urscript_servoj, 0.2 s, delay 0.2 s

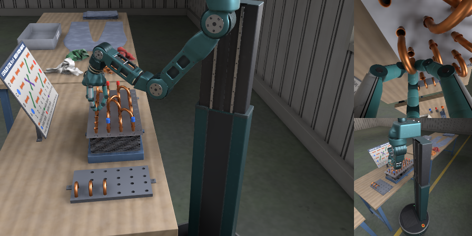R joints 86 32 89 -3 -91 -157, 139 -487 190, 20 14 -97, 27 94 19, 7, tips 0 -11 152, 10 6 153, -10 6 152. Torso joints 821. Base. Camera 1291 360 869, -82 -34 -46, -40 92 3
servoj([1.4993, 0.5530, 1.5522, -0.0580, -1.5817, -2.7353])
rq_move(243)
set_thumb([0.000, -0.011, 0.152])
set_index([0.010, 0.006, 0.153])
set_middle([-0.010, 0.006, 0.152])
set_torso([0.821])
set_base([0.000, 0.000, 0.0000])

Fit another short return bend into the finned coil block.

servoj([1.4991, 0.5539, 1.5395, -0.0651, -1.5667, -2.7369])
rq_move(255)
set_thumb([0.000, 0.000, 0.147])
set_index([-0.004, -0.003, 0.144])
set_middle([0.004, -0.002, 0.144])
set_base([0.000, 0.000, 0.0003])
